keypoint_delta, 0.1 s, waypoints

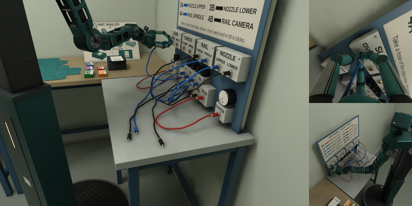R 84 220 1185, 95 16 27, 32 -50 -81, 6, tips 0 -11 151, 9 5 151, -11 6 151. Base. Camera 444, 1 46 89, 100 -2 0

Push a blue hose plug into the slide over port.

R504501499490513527510483477t500531479i464479464m536479467 B500500500
